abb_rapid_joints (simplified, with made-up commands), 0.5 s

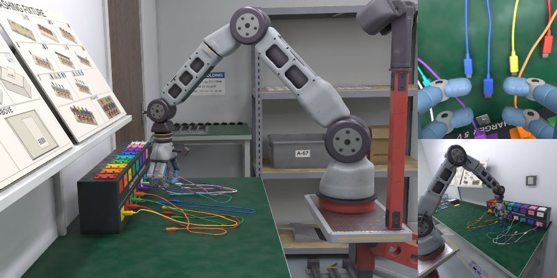R joints 15 35 101 0 43 -86, 831 -148 60, 1 0 -100, 34 94 1, 32, tips 18 -24 131, 18 24 130, -18 24 130, -18 -24 130. Torso joints 403. Base. Camera 656 1373 476, 2 -99 -17, -100 -1 -2
MoveAbsJ [15.3,35.2,101.4,0.5,43.1,-85.9], v10, fine, tool0;
g_MoveTo 31.6;
Set_thumb [18.4,-23.5,130.6];
Set_index [18.4,24.1,130.4];
Set_middle [-18.4,23.5,130.3];
Set_ring [-18.4,-23.7,130.4];
Set_torso [403.3];
Set_base [0.0,0.0,0.0];

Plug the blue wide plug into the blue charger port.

MoveAbsJ [15.0,35.2,103.1,0.3,41.3,-82.8], v20, fine, tool0;
g_MoveTo 27.3;
Set_thumb [18.4,-20.5,130.6];
Set_index [18.4,21.1,130.4];
Set_middle [-18.4,20.5,130.3];
Set_ring [-18.4,-20.7,130.4];
